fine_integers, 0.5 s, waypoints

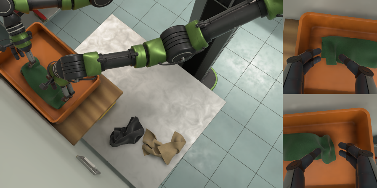R 728 -426 1215, 38 0 -93, 0 -100 0, 44, tips 0 -31 145, 12 30 146, -12 30 146. L 727 -221 1214, 38 0 -93, 0 -100 0, 45, tips 0 31 145, 12 -30 146, -12 -30 147. Base. Camera 729 210 2141, -21 -19 -96, -66 75 0
72760,-42630,121511,-30831,-40,-6028,4417,0,-3117,14543,1152,3015,14615,-1151,3005,14644,72655,-22075,121427,30830,33,6033,4458,0,3136,14539,1152,-3036,14649,-1151,-3029,14663,0,0,0

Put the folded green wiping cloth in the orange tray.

74130,-42104,120281,-31194,-36,-3573,2934,0,-2181,14441,1151,2418,14614,-1151,2200,14641,72541,-24305,120681,30294,-170,5755,4463,0,3194,14532,1152,-3047,14642,-1151,-3115,14683,10,1,0
